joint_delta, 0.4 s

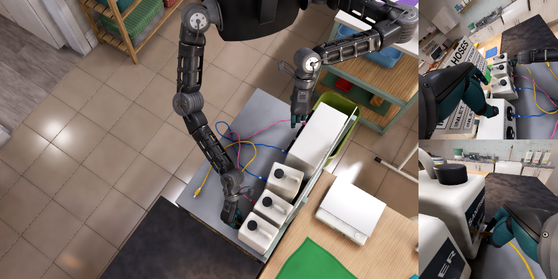R joints 38 22 -42 57 3 -46 100, 725 -278 57, 39 31 -87, 62 -79 0, 1, tips 6 34 123, 16 57 126, 7 45 63, -10 43 55. L joints 102 33 -92 121 66 -76 73, 461 -4 406, 1 -1 -100, -94 34 -1, 41, tips 15 -8 124, 15 -85 125, 7 -43 74, -10 -40 66. Torso joints 525. Base. Camera 984 -395 1638, -39 6 -92, 26 96 -5

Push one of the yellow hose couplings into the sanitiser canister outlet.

R528442506442442478563499t513535484i508465480m500499501r500500500 L501503500498501501494499t500500500i500500500m500500499r500500499 B500500500
